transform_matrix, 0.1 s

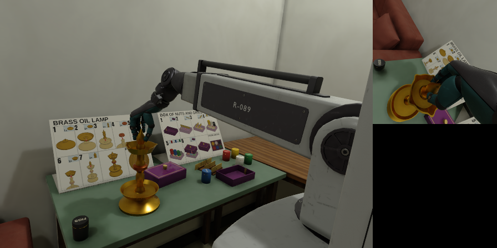R 653 131 262, 0 0 -100, 77 64 0, 22, tips 15 29 122, 21 67 123, 4 65 123, -12 60 119, -28 62 108. Base. Camera -84 381 493, 84 -49 -22, -49 -87 6
matrix: -0.644 0.765 0.004 0.653 0.765 0.644 -0.002 0.131 -0.004 0.002 -1.000 0.262; gripper: 0.022; thumb: 0.015 0.029 0.122; index: 0.021 0.067 0.123; middle: 0.004 0.065 0.123; ring: -0.012 0.060 0.119; little: -0.028 0.062 0.108
base: 0.000 0.000 0.000

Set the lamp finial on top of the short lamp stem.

matrix: -0.484 0.875 -0.002 0.653 0.875 0.484 0.001 0.132 0.002 -0.001 -1.000 0.261; gripper: 0.007; thumb: 0.016 0.042 0.118; index: 0.021 0.059 0.121; middle: 0.004 0.058 0.121; little: -0.028 0.063 0.108
